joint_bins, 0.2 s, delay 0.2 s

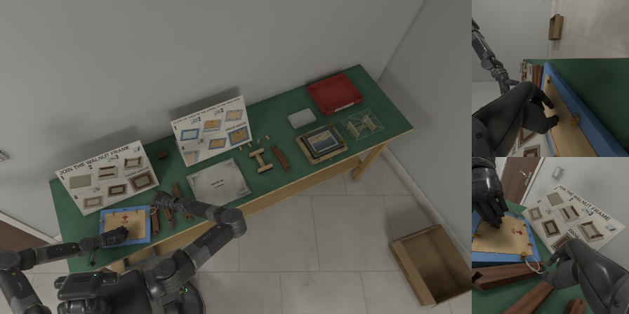R joints 60 75 -95 109 96 -5 -22, 425 -256 70, 22 27 -94, 74 57 34, 4, tips 15 33 124, 15 61 125, 6 43 74, -10 41 65, -21 39 60. L joints 84 23 -129 104 -20 -11 44, 388 -44 27, 58 -30 -76, 46 89 0, 7, tips 15 -31 124, 15 -61 125, 6 -44 75, -10 -40 66, -21 -39 59. Torso joints 392. Base. Camera -244 -359 1709, 41 -21 -89, -43 -90 1

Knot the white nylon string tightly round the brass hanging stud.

128 128 128 128 127 128 129 8 128 128 128 128 128 128 128 128 128 128 128 128 128 128 128 128 128 128 128 128 128 128 33 128 128 128 128 129 128 128 128 128 128 128 128 128 128 128 128 128 128 128
